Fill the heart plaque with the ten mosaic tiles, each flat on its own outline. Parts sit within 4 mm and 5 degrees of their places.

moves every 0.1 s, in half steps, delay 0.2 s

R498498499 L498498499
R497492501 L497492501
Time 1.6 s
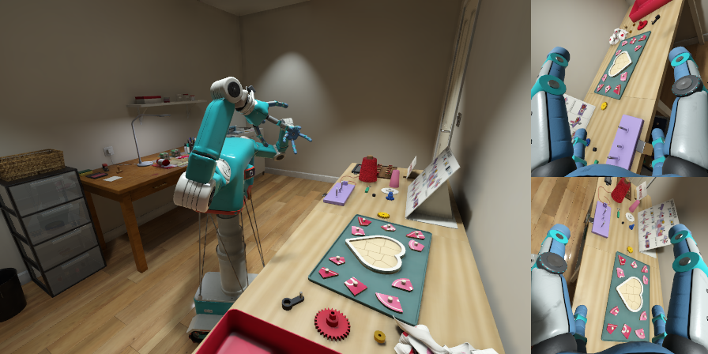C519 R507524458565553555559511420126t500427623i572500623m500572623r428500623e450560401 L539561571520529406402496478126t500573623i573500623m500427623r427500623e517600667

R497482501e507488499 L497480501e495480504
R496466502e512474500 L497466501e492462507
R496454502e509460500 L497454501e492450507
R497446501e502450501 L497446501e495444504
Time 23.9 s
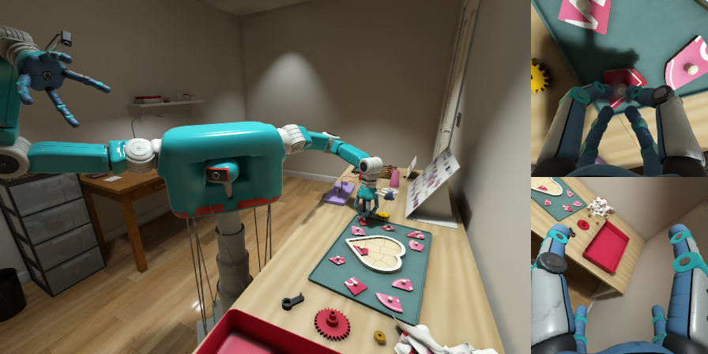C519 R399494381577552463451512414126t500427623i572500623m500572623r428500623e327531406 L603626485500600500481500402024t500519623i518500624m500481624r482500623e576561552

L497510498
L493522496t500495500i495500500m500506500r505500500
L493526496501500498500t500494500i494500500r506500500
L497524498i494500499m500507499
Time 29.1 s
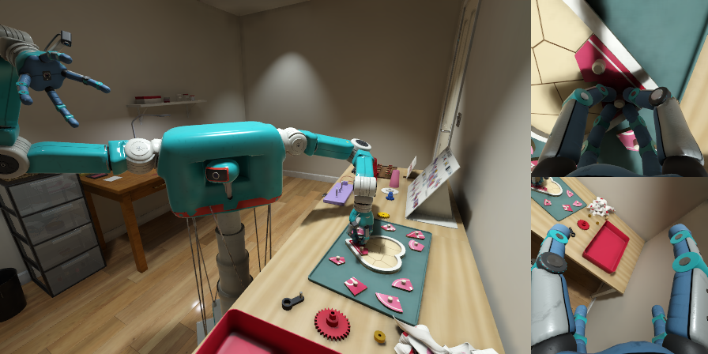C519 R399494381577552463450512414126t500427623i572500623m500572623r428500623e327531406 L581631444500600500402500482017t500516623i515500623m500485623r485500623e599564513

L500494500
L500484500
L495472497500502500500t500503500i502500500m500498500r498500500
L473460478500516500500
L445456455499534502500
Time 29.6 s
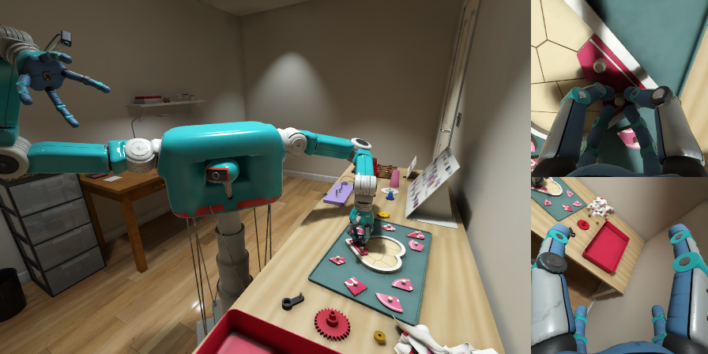C519 R399494381577552463450512414126t500427623i572500623m500572623r428500623e327531406 L581629444500600500402500482019t500516623i517500623m500483623r483500623e599564513

L420470434501550503500
L410490424502556501500
L416510429500552500500e481572392
L430522442500544500500e475562414
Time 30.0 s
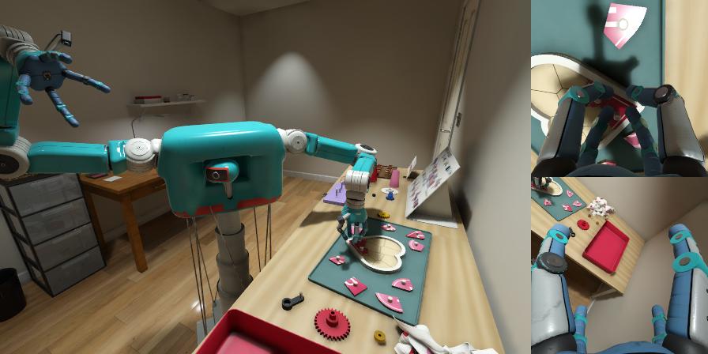C519 R399494381577552463450512414126t500427623i572500623m500572623r428500623e327531406 L571623435499600500400499504024t500519623i518500623m500482623r482500623e600567502

L459518467500526500500
hold
hold
hold
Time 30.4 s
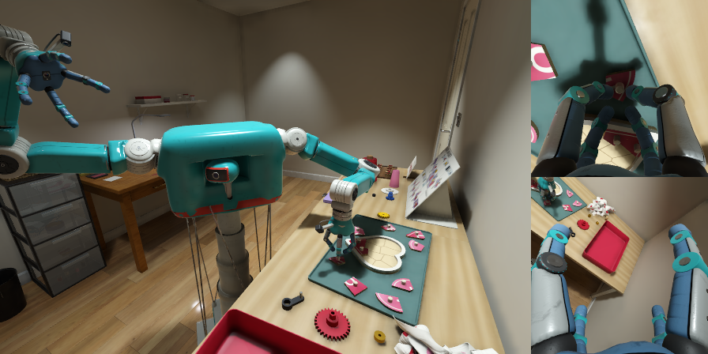C519 R399494381577552463450512414126t500427623i572500623m500572623r428500623e327531406 L557626423500600501406500535024t500519623i518500623m500482623r482500623e596579483

hold
hold
L499510502
L497522501t500497500i496500500m500505500r504500500
L497526501t500496500i495500500r505500500
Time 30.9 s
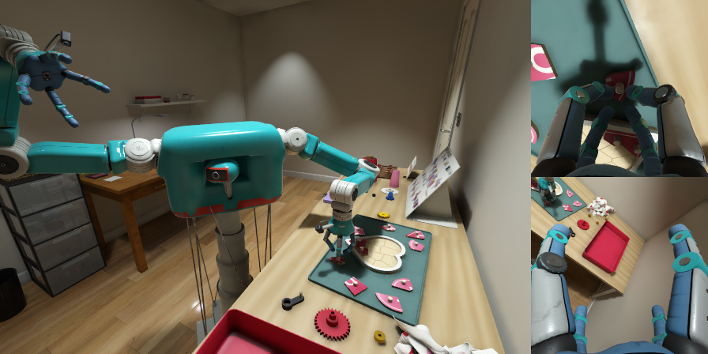C519 R399494381577552463450512414126t500427623i572500623m500572623r428500623e327531406 L557626423500600500406500535024t500519623i518500623m500482623r482500623e596579483

L500524500m500505500r505500500
L500518500t500496501i495500500m500506500r506500500
L500510500t500496501i495500500m500506500r506500500
Lt500496500i495500500m500506500r506500500
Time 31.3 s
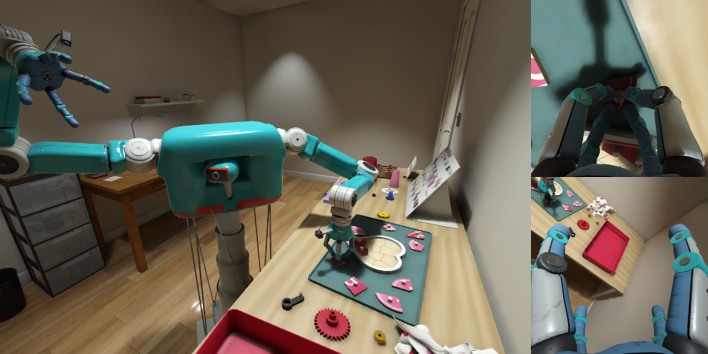C519 R399494381577552463450512414126t500427623i572500623m500572623r428500623e327531406 L557632423500600500406500535017t500516623i515500623m500486623r485500623e595582484

Lt500494500i495500500m500506500r506500500
Lt500497499i497500498m500504498r504500498
Lt500494497i491500495m500509494r509500494
L499498502t500494496i490500494m500510493r510500493
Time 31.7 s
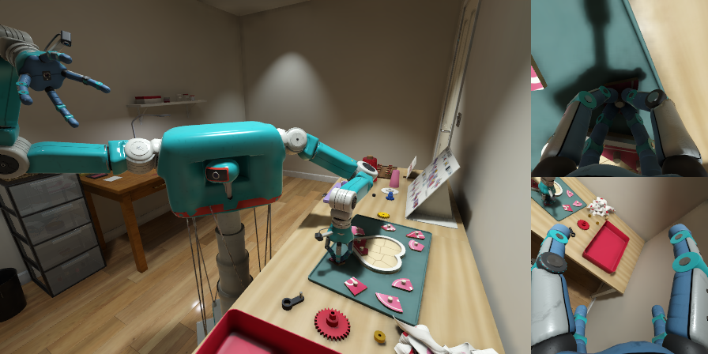C519 R399494381577552463450512414126t500427623i572500623m500572623r428500623e327531406 L557633423500600500406500535009t500512624i512500624m500490625r489500625e595582484

L499488502i491500495
L502474501498498499500m500509495r509500495
L510460499498482499500
L517452498500464500500
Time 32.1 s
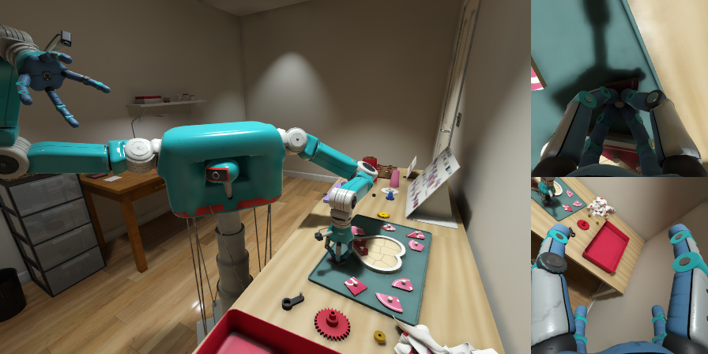C519 R399494381577552463450512414126t500427623i572500623m500572623r428500623e327531406 L557632423500600500406500535007t500512623i511500623m500491623r490500623e595582484

L529458498500438500500
L540470498500418500500e513476514
L548484497500406500500e512478519
L550492496500402500500
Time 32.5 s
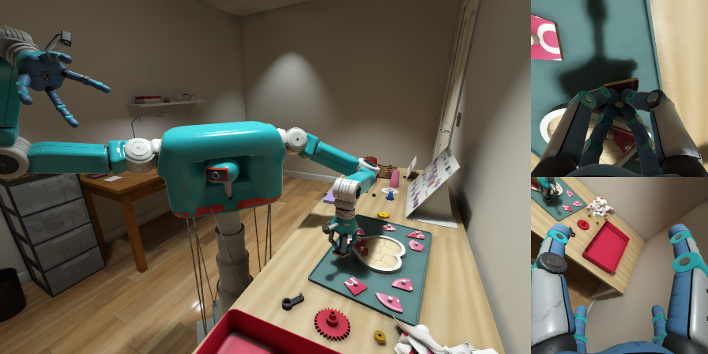C519 R399494381577552463450512414126t500427623i572500623m500572623r428500623e327531406 L560624423500600500400500509007t500512623i511500623m500491623r490500623e597579485

L550498496500400500500
L550498496500400500500
L548504497500404500500
L545510498501410498500e493518512
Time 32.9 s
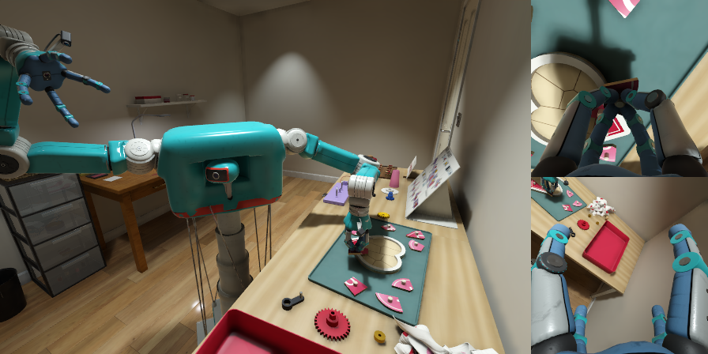C519 R399494381577552463450512414126t500427623i572500623m500572623r428500623e327531406 L571622422500600500419500442007t500512623i511500623m500491623r490500623e598576488

L535514499501430498500e491520508
L523514499498450499500
L512508500499474497500
hold
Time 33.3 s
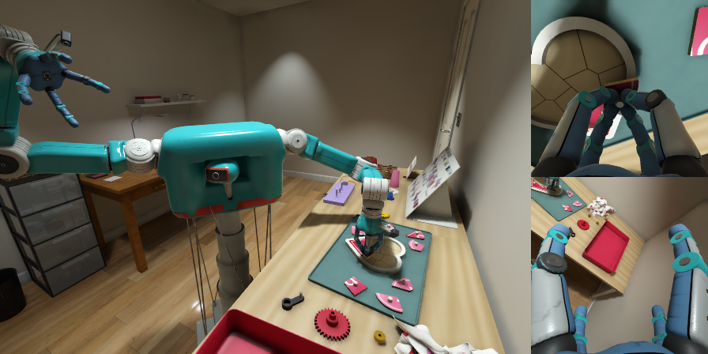C519 R399494381577552463450512414126t500427623i572500623m500572623r428500623e327531406 L579624421500600500465500406007t500512623i511500623m500491623r490500623e597579491

L500498500500500500500m500508496r508500496
hold
hold
L502504501500500500500
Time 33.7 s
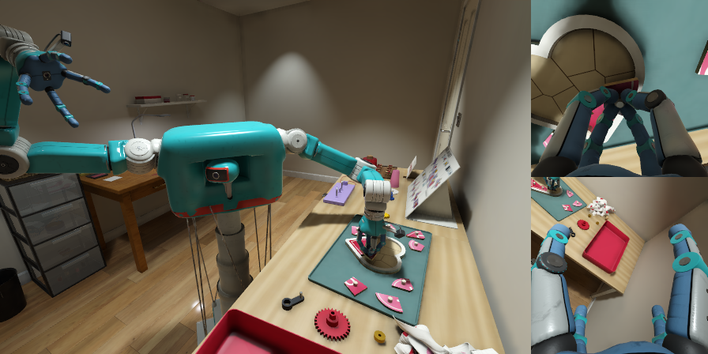C519 R399494381577552463450512414126t500427623i572500623m500572623r428500623e327531406 L582626421500600500481500402007t500512623i511500623m500491623r490500623e597580491

L503512502
L503516502
L502514501
L499512502
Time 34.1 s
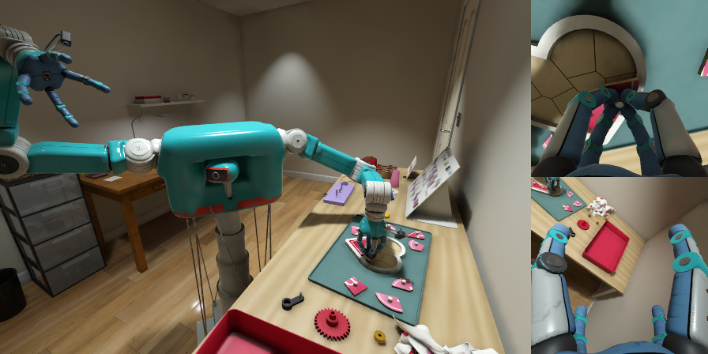C519 R399494381577552463450512414126t500427623i572500623m500572623r428500623e327531406 L582627421500600500481500402007t500512623i511500623m500491623r490500623e596580492

L499508502
hold
hold
hold
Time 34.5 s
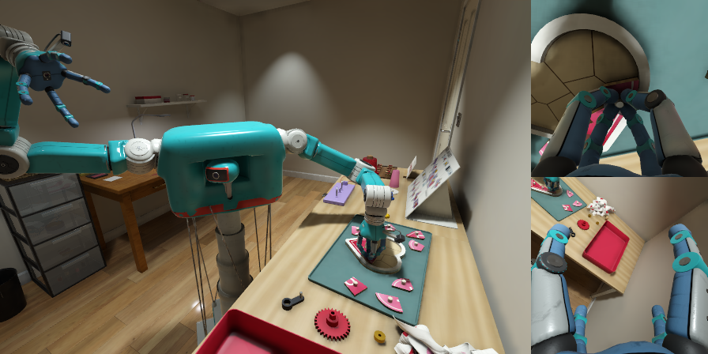C519 R399494381577552463450512414126t500427623i572500623m500572623r428500623e327531406 L582630421500600500481500402007t500512623i511500623m500491623r490500623e596581492

L496500502
L495502504
L496502502
L499502502t500495497i493500496m500506497r506500497
Lt500498499i498500499m500502499r502500499
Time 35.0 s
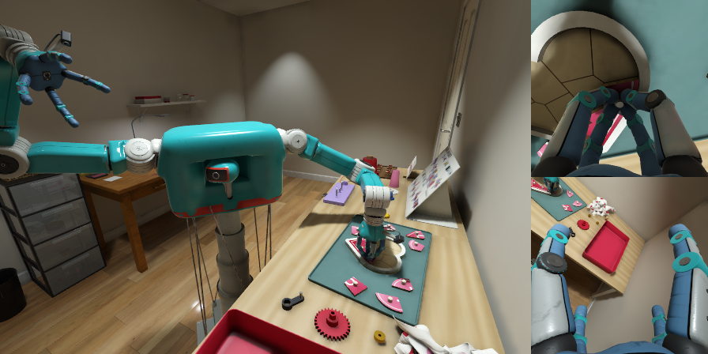C519 R399494381577552463450512414126t500427623i572500623m500572623r428500623e327531406 L582631421500600500481500402007t500512623i511500623m500491623r490500623e596581492

Lt500501500i501500500m500499500r499500500
Lt500502500i502500500m500498500r498500500
Lt500504500i503500500m500497500r497500500
Lt500504500i504500500m500496500r496500500
Lt500504500i504500500m500495500r495500500
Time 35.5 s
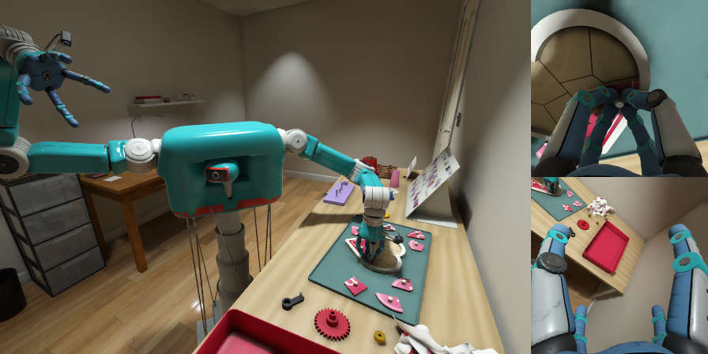C519 R399494381577552463450512414126t500427623i572500623m500572623r428500623e327531406 L582631421500600500481500402010t500513623i512500623m500489623r488500623e596582493

hold
Lt500502500
Lr499500500
hold
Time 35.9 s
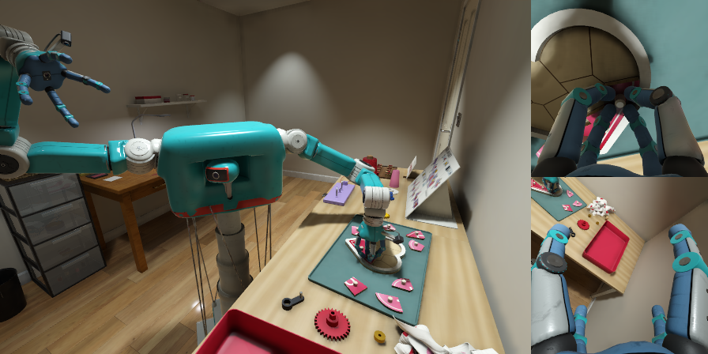C519 R399494381577552463450512414126t500427623i572500623m500572623r428500623e327531406 L582631422500600500481500402019t500517623i516500623m500485623r484500623e596582493

L500496500t500499500
L500494500t500499500
L500484500
L501472498500502500500t500501500i502500500m500497500r498500500
L510460483500520500500
L520454461500544500500m500498500
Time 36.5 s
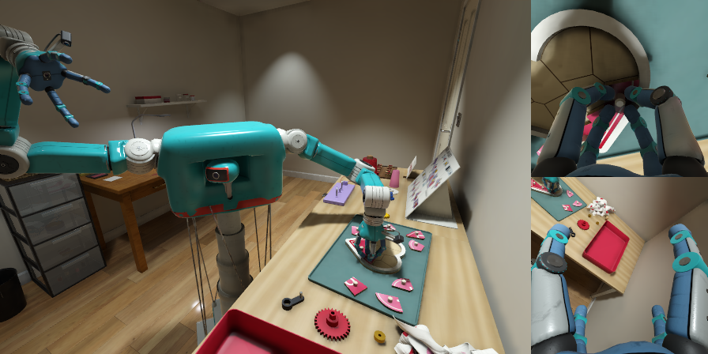C519 R399494381577552463450512414126t500427623i572500623m500572623r428500623e327531406 L582630421500600500481500402020t500517623i517500623m500484623r483500623e596581492

L533468438500566500500t500501500
L541488424500582500500e500488431
L542498418499590502500
L541500420499590502500
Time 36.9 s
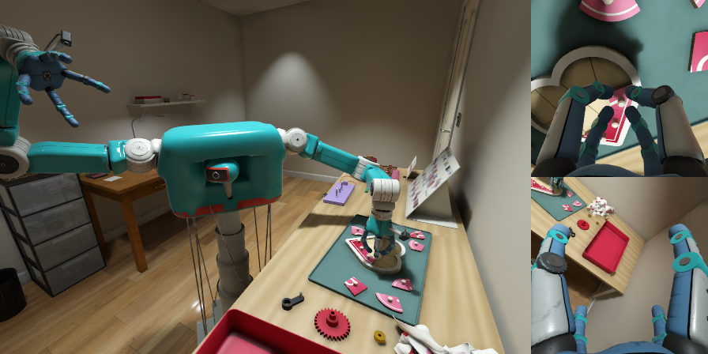C519 R399494381577552463450512414126t500427623i572500623m500572623r428500623e327531406 L586623414500600500454500411023t500518623i518500623m500481623r482500623e598576485

L536510433500576500500
L526524450498558499500
L515518474498532499500
L507506492498512499500
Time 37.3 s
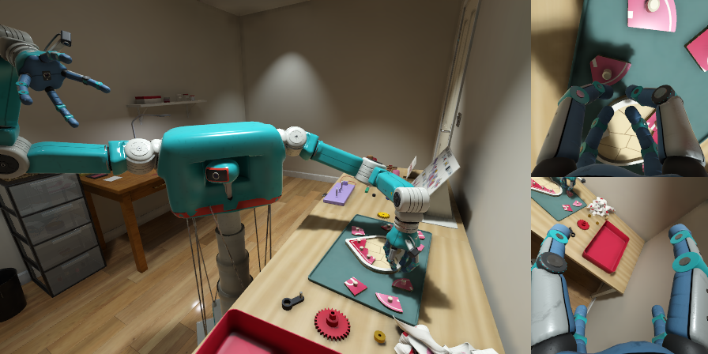C519 R399494381577552463450512414126t500427623i572500623m500572623r428500623e327531406 L595624397500600500411500455024t500519623i519500623m500481623r482500623e596574469

L500498500
L499498502500500500500
L499496502
L499498502
